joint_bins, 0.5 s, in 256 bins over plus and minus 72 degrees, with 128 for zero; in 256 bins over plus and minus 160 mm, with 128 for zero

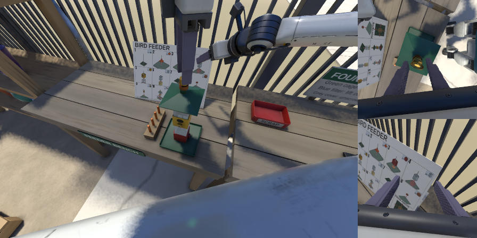R joints 118 56 -123 109 -125 43 64, 636 -257 262, 78 11 -62, 14 -99 0, 88. L joints 123 -7 -97 65 -56 95 -20, 422 -90 350, 0 0 -100, -100 1 0, 44. Torso joints 402. Base. Head -12 54. Camera 142 -15 541, 58 -13 -81, -21 -98 0

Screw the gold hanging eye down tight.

128 128 128 128 128 128 128 176 136 126 116 127 141 122 219 7 128 128 128 128 128 128
